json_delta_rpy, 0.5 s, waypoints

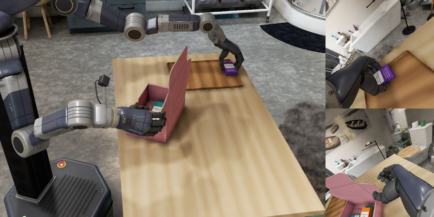R 582 -207 1060, 20 88 -42, 97 -22 0, 39, tips 15 20 124, 21 74 126, 4 74 125, -13 75 122, -28 77 109. L 732 413 886, 0 0 -100, -94 -35 0, 46, tips 16 -18 124, 21 -79 125, 4 -80 125, -13 -77 122, -28 -90 109. Base. Camera 871 -1087 1783, -23 76 -61, 96 29 1

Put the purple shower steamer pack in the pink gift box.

{"right": {"position": {"x": 0.1, "y": 0.0, "z": 0.0}, "thumb": {"thumb_x": 0.1, "thumb_y": -0.2, "thumb_z": 0.0}, "index": {"index_x": 0.0, "index_y": -0.2, "index_z": -0.2}, "ring": {"ring_x": 0.0, "ring_y": 0.1, "ring_z": 0.0}, "little": {"little_x": -0.7, "little_y": -0.4, "little_z": 0.4}}, "left": {"position": {"x": -25.7, "y": -20.5, "z": 45.6}, "rotation": {"roll": 0.0, "pitch": -0.1, "yaw": -1.0}, "grip": 0.33, "thumb": {"thumb_x": -0.1, "thumb_y": -9.6, "thumb_z": -1.4}, "index": {"index_x": 0.6, "index_y": 7.7, "index_z": -0.5}, "middle": {"middle_x": 0.0, "middle_y": 0.2, "middle_z": -0.8}, "ring": {"ring_x": 0.7, "ring_y": 2.8, "ring_z": -0.9}, "little": {"little_x": 0.1, "little_y": -0.1, "little_z": 0.1}}, "base": {"forward": -0.2, "left": 0.0, "turn_left": 0.0}}
